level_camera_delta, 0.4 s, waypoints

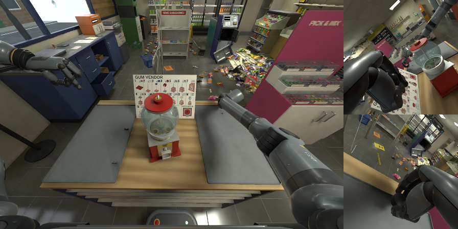R 372 575 667, 4 99 17, 19 -17 97, 26, tips 17 25 124, 25 67 125, 6 67 124, -13 41 57. L -362 242 389, 40 91 8, -89 41 -19, 0, tips 24 -44 81, 23 -47 124, 6 -44 75, -13 -41 67. Base. Head 0 46. Camera 625, 0 72 70, 100 0 0

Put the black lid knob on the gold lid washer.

R501484499500499500485t502513497i499494498m500496499r500501499 L500500499t500499499i500500500m500500500r500500501 B500500500
